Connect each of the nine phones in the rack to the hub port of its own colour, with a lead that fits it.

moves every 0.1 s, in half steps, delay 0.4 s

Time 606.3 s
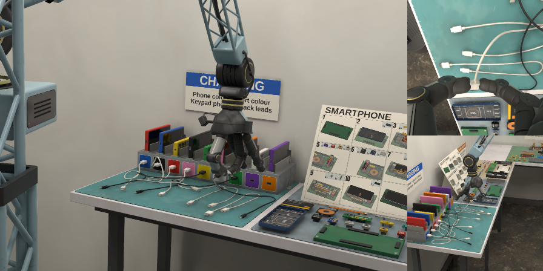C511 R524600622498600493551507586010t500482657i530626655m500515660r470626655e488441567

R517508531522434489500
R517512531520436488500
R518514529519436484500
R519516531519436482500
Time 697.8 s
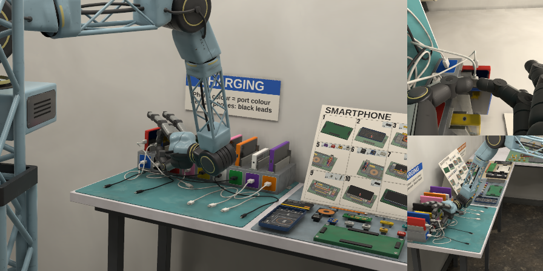C511 R471598693433506574502400509005t500484658i530594676m500512661r470595676e488492598

R501498504502498498500
R501498504
R501500506
R501500506
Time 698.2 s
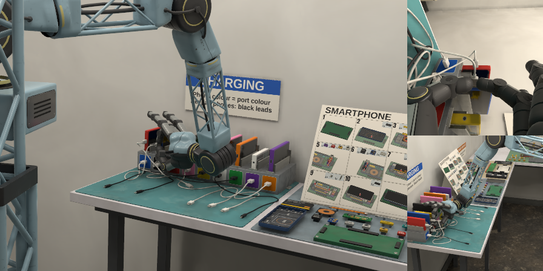C511 R471598693433506574502400509005t500484659i530595676m500512661r470595676e488492598

R501500506
R502498508
hold
R502498508
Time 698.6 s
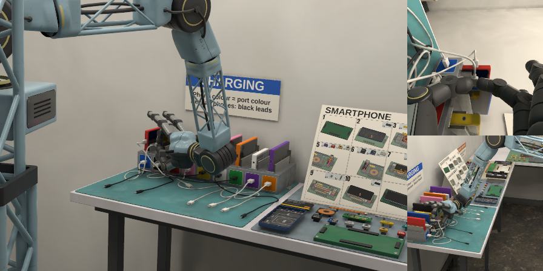C511 R471598693433506574501400510005t500484659i530595676m500512661r470595676e487492598

hold
R502500510
R504500511
hold
R504498511
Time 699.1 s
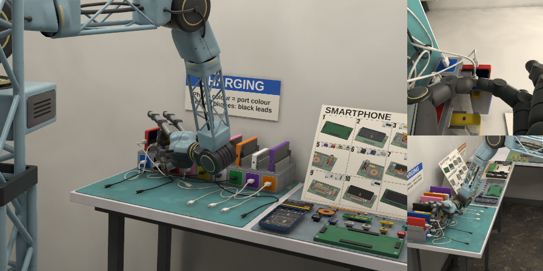C511 R471598694433507574502401510005t500484659i530595676m500512661r470595676e487491598

hold
hold
hold
hold
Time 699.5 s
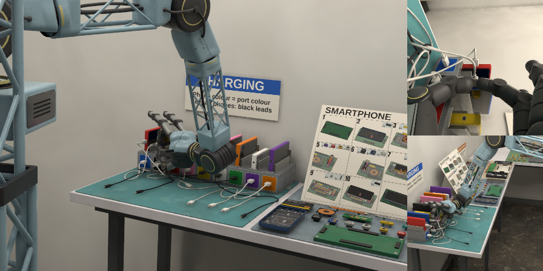C511 R471598694434507575502401511005t500484659i530595676m500512661r470595676e487491598

R504500511
R505500513
hold
R507500513
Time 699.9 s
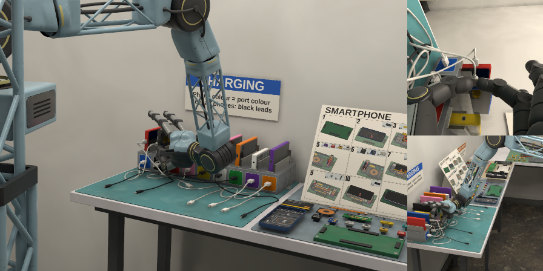C511 R471598694434507575502401511005t500484659i530595676m500512661r470595676e487491598

R507500513
hold
hold
hold
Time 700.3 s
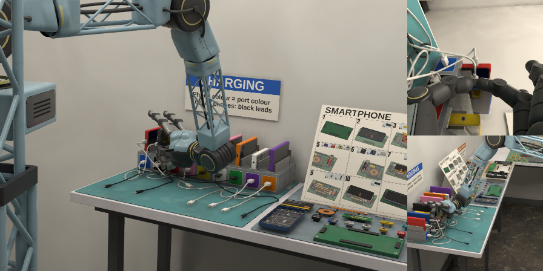C511 R471597695434507575502401511005t500484659i530595676m500512661r470595676e487491598

hold
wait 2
R506502509t500513492i500503499m500480487r500503499
R504502507t500506495i500514493m500490493r500514493
R503502505t500499498i500521487m500501498r500521488
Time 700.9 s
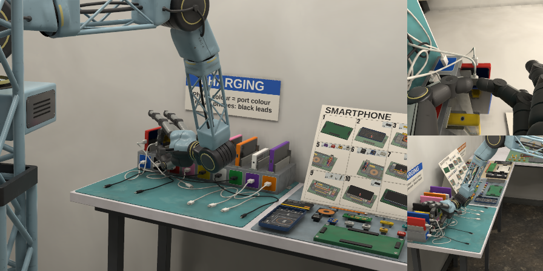C511 R471597695434507575502401512005t500484659i530595676m500512661r470595676e487491599

R503502504t500496499i500524484m500506499r500516490
R503502504t500495500i500516489m500507500r500516489
R502502502506496499500t500495500i500510492r500512490
R500504498t500495500m500502500r500509493
R499506494506498499500i500503497
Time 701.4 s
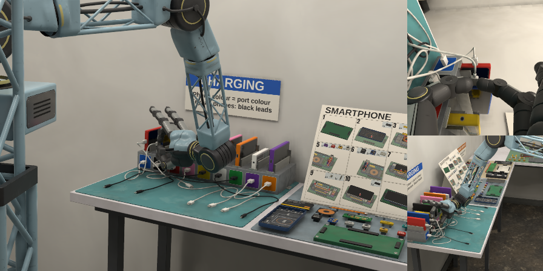C511 R471597695434507575502401511006t500484658i530615665m500513659r470613666e487491598

R494506493508506500500t500496500m500499500
R490508492510512500500
R489506494513516501500t500497501
R487504497513518503500
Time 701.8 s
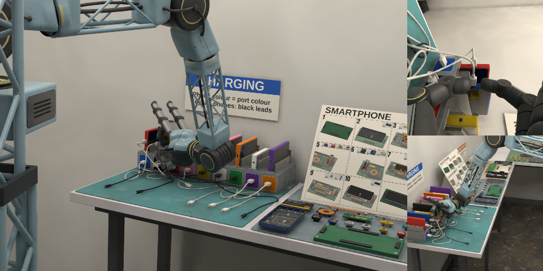C511 R471597695434507575501401510015t500481657i530622660m500518660r470625657e487491598

R489502498509514502500t500499501
R492502500506510501500t500500501
hold
Rt500502500
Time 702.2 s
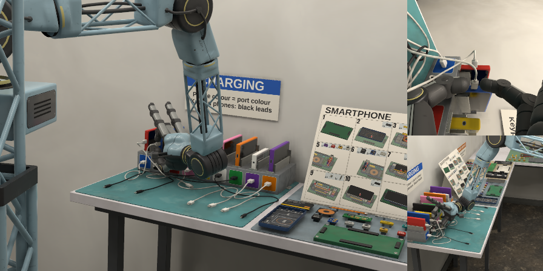C511 R469598694443500582503400502017t500478658i530622659m500518660r470625657e489492596

hold
hold
R498496500t500504500i500503497m500497500
R496494503500500502500t500505500m500495500
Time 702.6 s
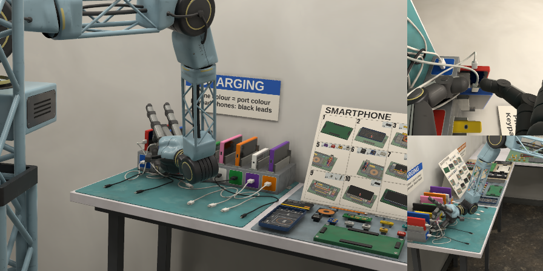C511 R468598694447498585503400499017t500478658i530622659m500518660r470625657e490493595

R497494505t500505500m500495500
R498496502t500504500i500503497
Rt500503498i500502498m500494497r500499501
R500498500t500507495i500498501m500488493r500495505
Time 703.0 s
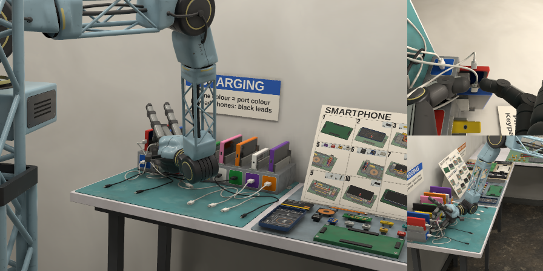C511 R467597694447497584503400499011t500481658i530622660m500515660r470625657e490492595

R500500502t500509495i500494505m500486492r500491508
R501500504t500508496i500493505m500488494r500491507
R503500505t500507497i500494504m500490495r500492506
R506500509i500496503r500492506
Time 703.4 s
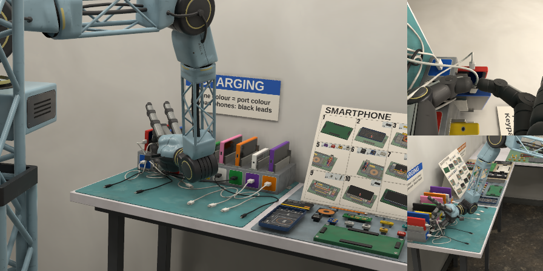C511 R467597694447497584504400499004t500484658i530619662m500512659r470623658e490492595

R506500511i500499500r500492505
R507502513t500506497i500501499r500492505
R508502517m500491496r500494504
R510500518t500505498i500495503m500492496r500493504
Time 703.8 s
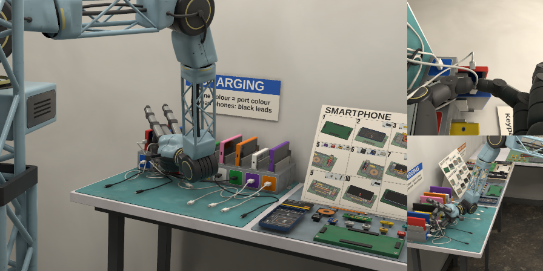C511 R468597695446497584504400499003t500485657i530607671m500511659r470613667e490493595

R510500518r500495503
R510498520t500506498m500489496r500498501
Rt500508497i500497501m500487495r500498501
R510498518t500509496m500484493
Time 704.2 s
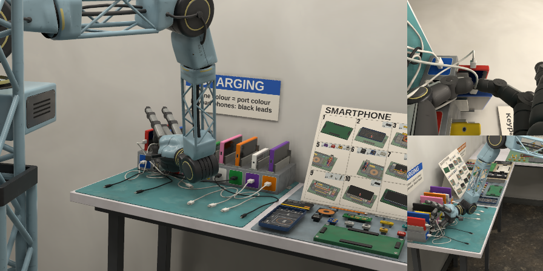C511 R468597696446497584504400499004t500485657i530607671m500512658r470604672e490493596

Ri500498501
R510498518500498500500i500496502r500498501
Rt500509496i500495502m500484493
Ri500497501r500499500
R510498516t500506498i500506497m500489496r500506496
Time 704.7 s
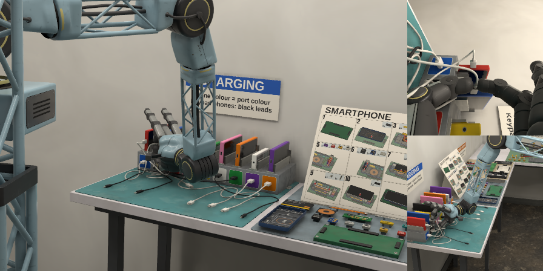C511 R468598696447497585504400499004t500485656i530601674m500512658r470600674e490494596

R509498512t500499500i500519489m500498500r500515491
R506498511t500495501i500524485m500505502r500516490
R506500509t500495502i500520486m500506503r500516489
R503500504i500512490m500506503r500513490
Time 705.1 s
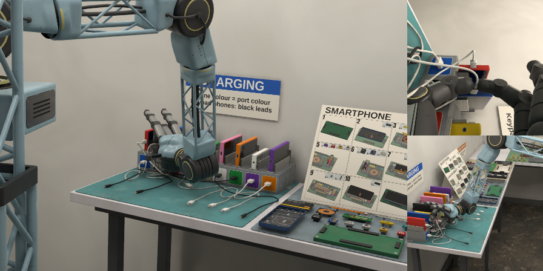C511 R468598696447497584504400499004t500485656i530597675m500512657r470599675e490494596

R497500496t500498501m500503501r500510492
R497498495t500498501m500501500
R499500496i500504496r500502498
R504500491m500499500
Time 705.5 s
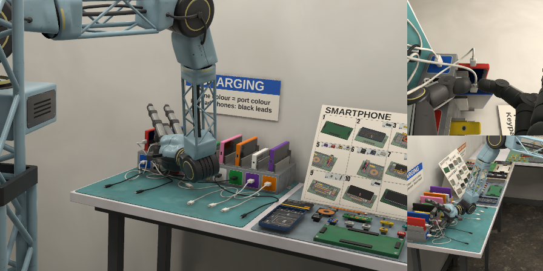C511 R469598697447497584504400499013t500481657i530622660m500517660r470617663e489494596

R508500482
R515500472t500501500i500503497r500502498
R519502465
R521502465e518496478
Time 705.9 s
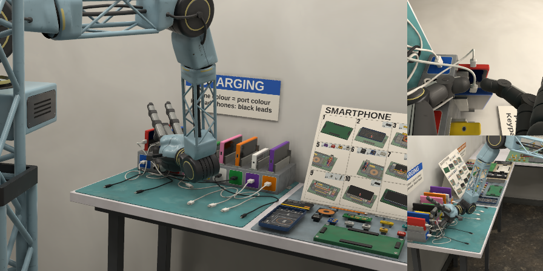C511 R468597696446497584504400499016t500479658i530621660m500518660r470624658e490493596

R518500470
R510500481i500503497
hold
hold
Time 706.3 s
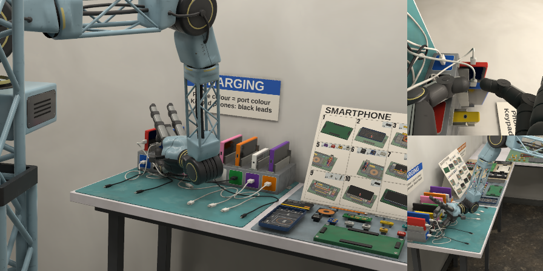C511 R472598690446497584504400499015t500479658i530621661m500518660r470623659e493492592

Ri500503497
R500498498t500502500i500505495m500498500r500502498
R499498484t500502499m500497499
R495498468498500500500t500505497i500503497m500492496r500499500
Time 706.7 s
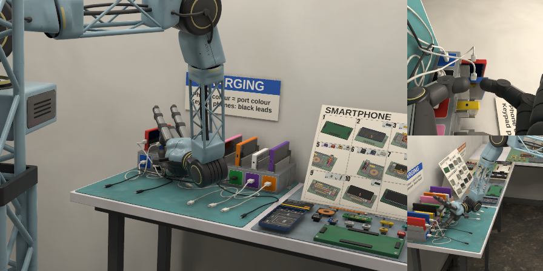C511 R474598686446497584504400499015t500480658i530619662m500518660r470623659e494492591

R490496455487502505500t500501499i500506495m500499499r500503497
R483492446471504510500t500503499i500504496m500495498r500502498
R476488444457508517500t500500501i500505496m500503502r500505496
R470488445446512524500i500504497r500505496
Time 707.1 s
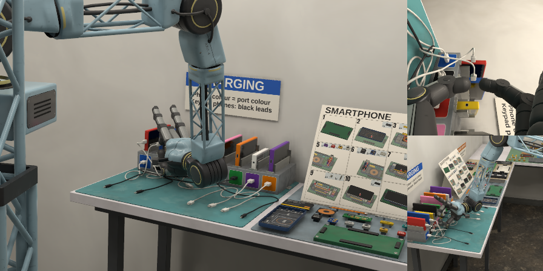C511 R473598684446497584504400499011t500481658i530619662m500516660r470622660e494492590

R467488452440516527500
R466488456438520527500
R465490462440526527500
R464492467440530527500
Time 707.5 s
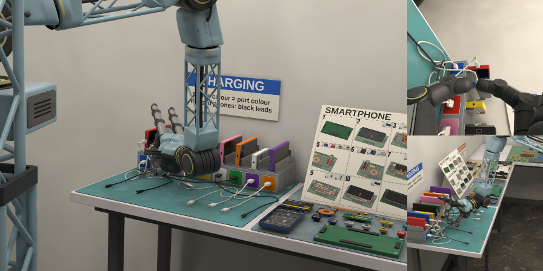C511 R468596671451516586518406528008t500483657i530624658m500514659r470622660e491473588

R465494471442532527500
R468494474442536525500
R467496478444540524500
R467498480445544522500
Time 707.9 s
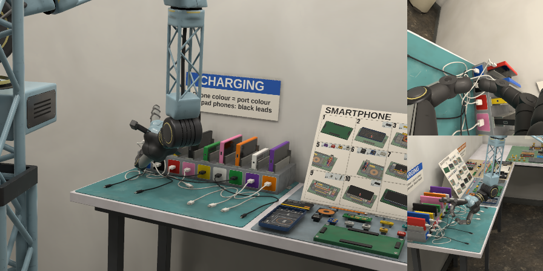C511 R461595663461544581545433558009t500483658i530624658m500515660r470624657e480451587

R470502484447548521500
R470502486449550519500
R471504490450552517500
R472506492452554514500
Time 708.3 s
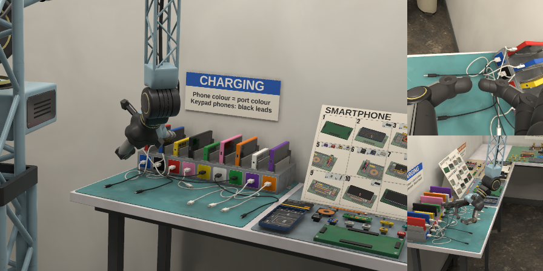C511 R455595657473568568574470560009t500483658i530624658m500515660r470624657e466435587

R472510494453558510500
R475512497453560508500
R473516500454560506500
R478520501458560503500
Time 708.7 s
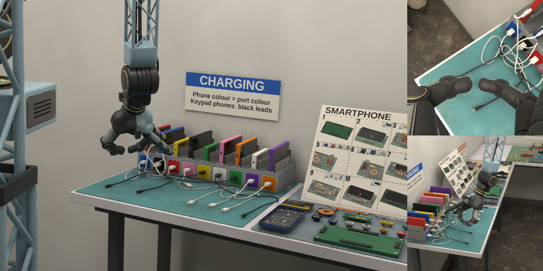C511 R449596654483585550593497536009t500483658i530624658m500515660r470624657e459428587

R478524503459562498500
R479530507460560496500e448530562
R483534508466554493500e454540563
R491534506472546492500e457542558
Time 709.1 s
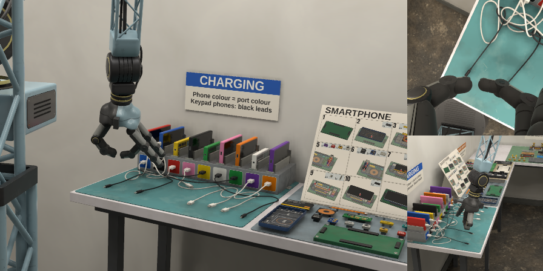C511 R444600652495598521598508484009t500483658i530624658m500515660r470624657e451427592

R493532506480530494500e469538545
R497530505491514496500
R500520502
R500506500500500500500
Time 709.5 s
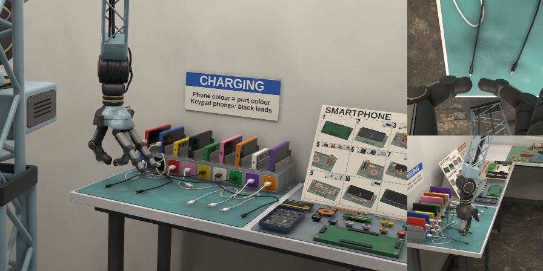C511 R441607652502600496583496445009t500483658i530624658m500515660r470624657e442434604

hold
hold
R500508498500498500500
R498516498
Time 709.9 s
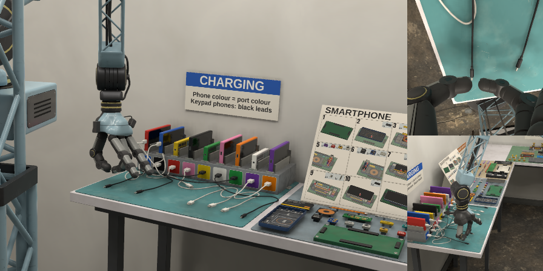C511 R440611653503600491579492440009t500483658i530624658m500515660r470624657e439439608

R498526498500498500500
R498532498500496500500
R498534498
R500530500
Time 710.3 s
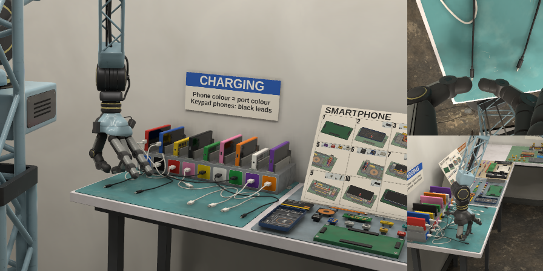C511 R440612652503600491580492440009t500483658i530624658m500515660r470624657e439440609

R502524500
R500518498
R500508500
R500502500
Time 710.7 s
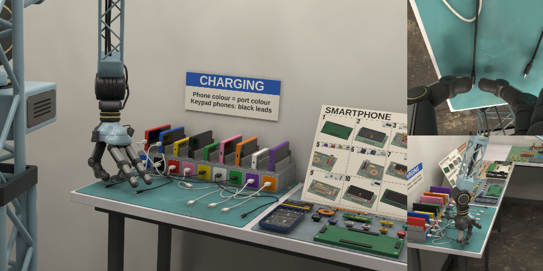C511 R440619652503600491581492442009t500483658i530624658m500515660r470624657e439445613

hold
hold
R500502498
R497504496t500499501
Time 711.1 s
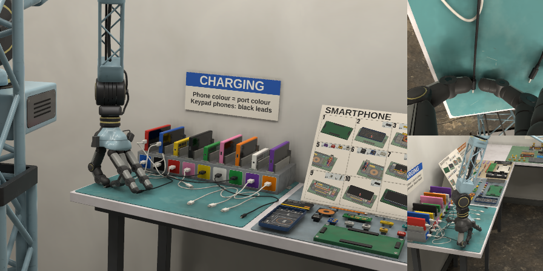C511 R440622652503600491581492442009t500483657i530624658m500515660r470624657e439447614

hold
R500504498
hold
Rt500498502
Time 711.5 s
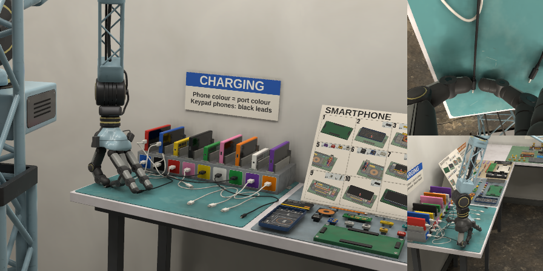C511 R440622652503600491581492442009t500483657i530624658m500515660r470624657e439447614

Rt500500501m500498500
Rt500504501m500495500
hold
Rm500495500
Rt500499500m500498499
Rt500501499i500499501m500495497r500498502
Ri500497503r500496504
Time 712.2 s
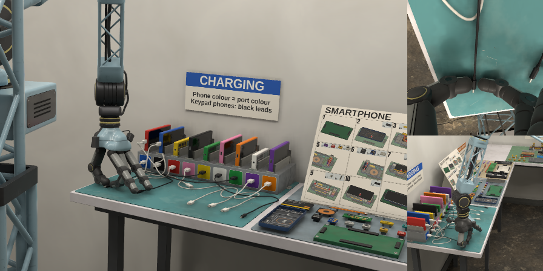C511 R439622652503600491581492442004t500485657i530624658m500513660r470624657e438447614

Rt500502499i500496504r500495504
Ri500496504r500495504
Rr500496503
Rt500502500i500498502r500495504
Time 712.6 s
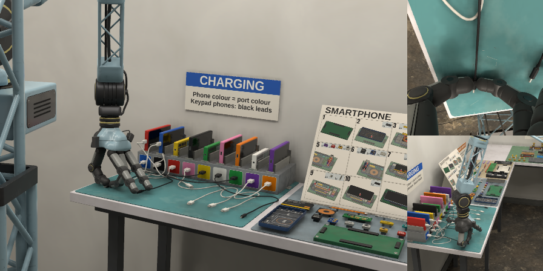C511 R440622652503600491581492442003t500485657i530623659m500511660r470624658e438447614

Ri500498502r500495504
hold
Ri500499500
hold
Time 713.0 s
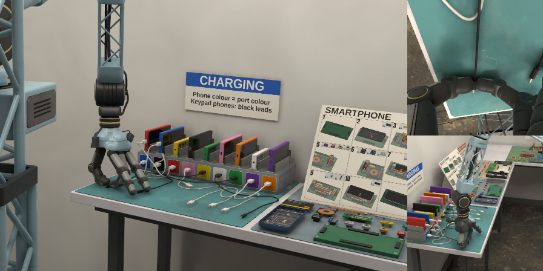C511 R440622652503600491581492442002t500486657i530618663m500511660r470618663e438447614

R500498500i500499500
R500494500498500500500i500496503
R500488500496500503500
R500482500495500505500t500503498i500495503m500495498r500499500
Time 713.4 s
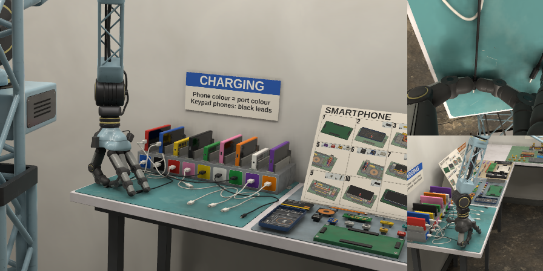C511 R440622652503600491581492442002t500486657i530616664m500511660r470614666e438447614

R502478500493500506500t500504498i500495503r500498501e529494484
R500478502493500506500i500495503m500494497r500496502e528496486
R502480502495500503500t500505498i500495503m500493497r500493504e520496488
R500486500496500503500t500505497i500494504m500492496r500492505
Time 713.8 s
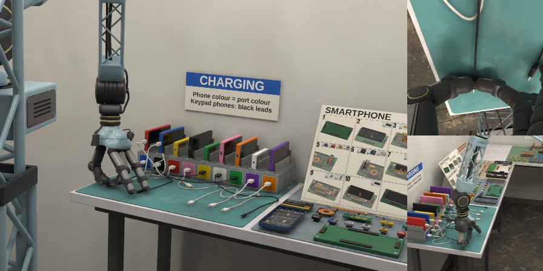C511 R440619652502599489581492442001t500486657i530612667m500510659r470613666e441446612

R500492500t500506497i500493504m500491496r500492505
R500496500i500493504m500490495r500492504
R500498500498500500500
Rt500507496i500495502r500494503
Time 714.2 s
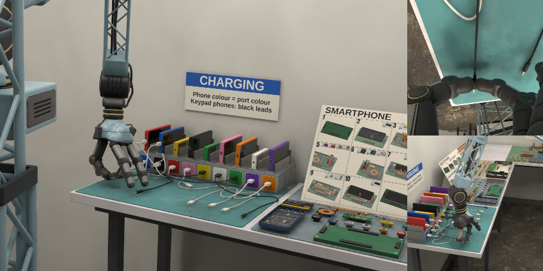C511 R440615652499599485581492442001t500486658i530606671m500510660r470606670e445445610

hold
Ri500496502r500497502
R500498500t500508495i500499501m500488493
R500486502t500510494i500501500m500486491r500501499
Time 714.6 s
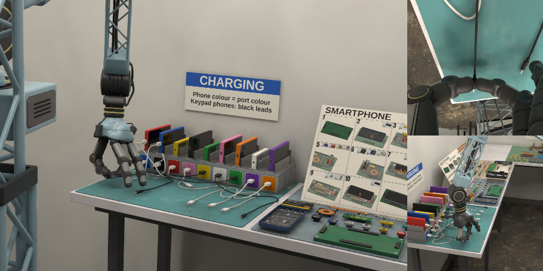C511 R440615652498599484581492442001t500486658i530599675m500510660r470598674e445445609

R503472504502498500500i500502499m500485491r500502499
R509456504506492501500t500511494m500484491
R514448507515484501500t500511493m500483490
R518450508525468501500e518446449
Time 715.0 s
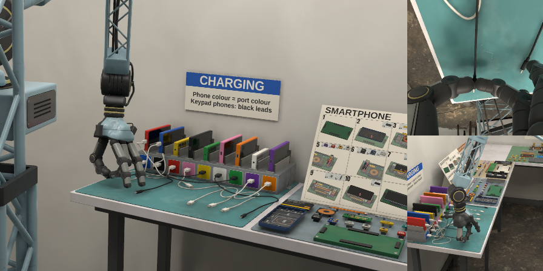C511 R440614652498599484581492442001t500486658i530596676m500510660r470596676e445444609

R520454508535454499500t500512492i500499500m500482488r500499500e521444443
R522458508538446498500
R522460510540442494500i500498501m500481488r500498501
R521466512539440490500
